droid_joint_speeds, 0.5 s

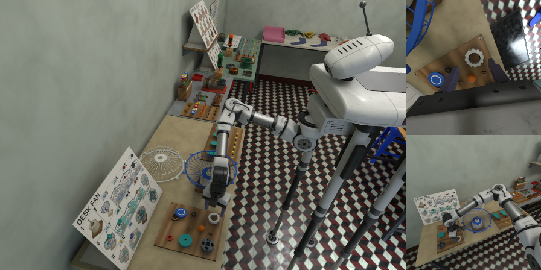R joints 22 102 -102 110 -83 75 23, 645 243 72, 1 -1 -100, -89 45 -1, 66. Torso joints 648. Base. Camera 732 970 1044, -1 -79 -61, -100 -2 5

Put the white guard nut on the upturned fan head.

[-0.02, -0.05, -0.06, -0.02, -0.06, -0.04, 0.02, 0.40, 0.000, 0.000, 0.000, 0.000]
